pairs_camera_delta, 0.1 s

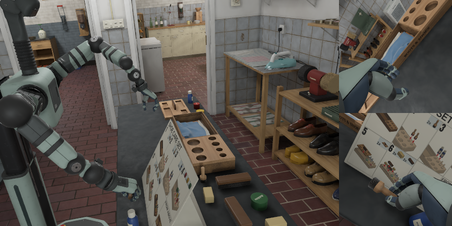R -144 300 1011, 4 73 68, 99 -11 7, 10, tips 13 27 104, 17 50 105, 3 50 105, -10 44 102. L -107 -23 1481, -13 92 36, -98 -6 -18, 36, tips 13 -15 105, 18 -63 105, 4 -64 105, -11 -64 102. Base. Camera 728, -8 -92 -39

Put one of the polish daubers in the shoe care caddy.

R: position x=-2 y=-27 z=+11 rotation rx=-0.7 ry=+0.0 rz=+0.1 grip=-10 thumb thumb_x=+1 thumb_y=+16 thumb_z=-5 index index_x=+0 index_y=-11 index_z=-4 middle middle_x=+0 middle_y=-7 middle_z=-3 ring ring_x=+0 ring_y=+0 ring_z=+0 | L: position x=+0 y=+0 z=+0 rotation rx=-0.1 ry=+0.0 rz=+0.0 grip=+1 thumb thumb_x=+0 thumb_y=+0 thumb_z=+0 index index_x=+0 index_y=+0 index_z=+0 middle middle_x=+0 middle_y=+0 middle_z=+0 ring ring_x=+0 ring_y=+0 ring_z=+0 | base forward=+0 left=+0 turn_left=+0.0
